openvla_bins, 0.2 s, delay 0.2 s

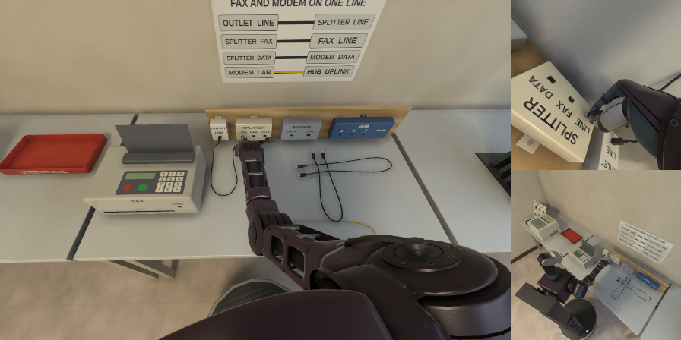R -47 -122 808, -24 -73 64, 0 66 75, 0, tips 9 33 103, 13 49 106, 5 38 53, -8 36 47, -18 35 43. Base. Head -19 55. Camera 655, 0 -57 -82

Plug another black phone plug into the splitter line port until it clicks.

127 126 129 125 127 128 0 128 128 128 128 128 128 128 128 128 128 128 128 128 128 128 128 128 128 128 128
